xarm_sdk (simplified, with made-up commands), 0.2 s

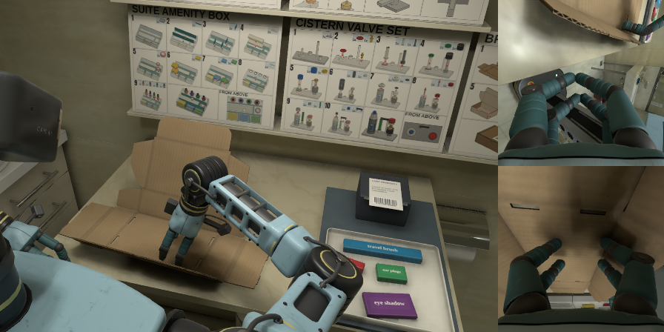R 483 13 24, 0 33 -94, -100 0 0, 53, tips 18 -34 131, 19 34 130, -19 35 131, -19 -34 131. L 353 213 32, 7 -75 -66, -6 -67 74, 0, tips 19 -1 127, 19 -15 128, -19 -7 130, -19 5 130. Base. Camera -146 -289 690, 82 18 -55, 23 -97 2
right.set_servo_cartesian([483.3, 13.3, 23.5, -179.8, 19.6, -89.8])
right.set_gripper_position(401)
right.move_thumb(18.3, -34.5, 130.5)
right.move_index(18.6, 34.4, 130.2)
right.move_middle(-18.6, 34.6, 131.2)
right.move_ring(-18.6, -33.7, 130.9)
left.set_servo_cartesian([353.1, 213.4, 32.0, 131.8, -5.2, 0.3])
left.set_gripper_position(0)
left.move_thumb(18.5, -1.0, 127.4)
left.move_index(18.6, -14.9, 128.3)
left.move_middle(-18.6, -6.9, 129.9)
left.move_ring(-18.6, 4.7, 130.1)
base.move(0.0, 0.0, 0.0)

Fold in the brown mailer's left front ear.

right.set_servo_cartesian([483.6, 13.4, 14.5, -179.8, 19.9, -89.5])
right.set_gripper_position(389)
right.move_thumb(18.5, -33.8, 130.9)
right.move_index(18.6, 33.4, 132.2)
right.move_middle(-18.6, 34.5, 131.2)
right.move_ring(-18.6, -34.1, 130.8)
left.set_servo_cartesian([390.9, 226.5, 31.5, 132.0, -4.8, -4.7])
left.set_gripper_position(82)
left.move_thumb(18.5, 4.6, 129.9)
left.move_index(18.6, -22.9, 130.2)
left.move_middle(-18.6, -6.3, 129.1)
left.move_ring(-18.6, 3.2, 129.1)
base.move(-0.1, -0.1, 0.0)
